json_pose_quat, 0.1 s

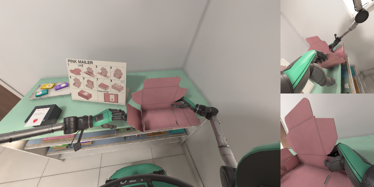R 468 -291 53, 14 87 -47, 93 4 36, 3, tips 14 45 122, 22 63 127, 4 64 125, -12 65 121, -28 67 109. L 366 61 85, 11 -60 -79, -19 77 -61, 71, tips 15 -4 125, 21 -89 125, 4 -90 125, -12 -90 122, -27 -91 108. Base. Head -8 42. Camera 120 -12 574, 67 -10 -73, -14 -99 1
{"right": {"position": [0.468, -0.291, 0.053], "rotation": [0.245, -0.523, -0.678, -0.454], "gripper": 0.003, "thumb": [0.014, 0.045, 0.122], "index": [0.022, 0.063, 0.127], "middle": [0.004, 0.064, 0.125], "ring": [-0.012, 0.065, 0.121], "little": [-0.028, 0.067, 0.109]}, "left": {"position": [0.366, 0.061, 0.085], "rotation": [0.021, -0.106, 0.941, -0.322], "gripper": 0.071, "thumb": [0.015, -0.004, 0.125], "index": [0.021, -0.089, 0.125], "middle": [0.004, -0.090, 0.125], "ring": [-0.012, -0.090, 0.122], "little": [-0.027, -0.091, 0.108]}, "base": [0.000, 0.000, 0.000], "head": [-0.140, 0.732]}

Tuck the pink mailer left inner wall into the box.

{"right": {"position": [0.468, -0.290, 0.053], "rotation": [0.246, -0.521, -0.679, -0.454], "gripper": 0.000, "thumb": [0.014, 0.050, 0.120], "index": [0.021, 0.057, 0.125], "middle": [0.004, 0.065, 0.125], "ring": [-0.012, 0.064, 0.122], "little": [-0.027, 0.067, 0.109]}, "left": {"position": [0.355, 0.021, 0.099], "rotation": [0.005, -0.167, 0.913, -0.371], "gripper": 0.070, "thumb": [0.015, -0.005, 0.125], "middle": [0.004, -0.089, 0.125], "little": [-0.027, -0.092, 0.109]}}
